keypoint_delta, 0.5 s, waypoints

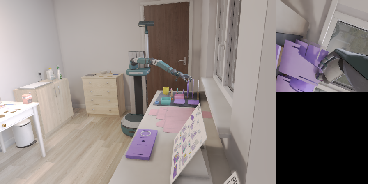R 547 508 2109, 12 39 -91, 99 -13 8, 19, tips 15 30 124, 21 64 125, 4 64 126. Base. Camera 669, -1 28 96, 100 5 0

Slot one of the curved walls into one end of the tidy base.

R500505501510498501489501499t500505500i500495500m500494499 B500500500
